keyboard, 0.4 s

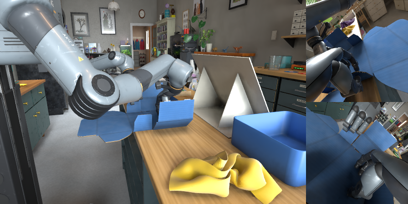R 47 277 777, 0 100 1, -36 -1 93, 49, tips 17 9 123, 27 81 124, 6 67 124, -14 66 121. L -97 254 855, 5 100 -8, -45 9 89, 4, tips 18 -30 108, 25 -58 109, 6 -44 71, -13 -40 67. Base. Camera 1096, 0 27 96, 100 1 0

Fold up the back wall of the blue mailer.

R> x6 index 0 3 0 middle 0 -5 0 ring 1 -6 0 L> x4 thumb 0 -5 0 index 0 5 0
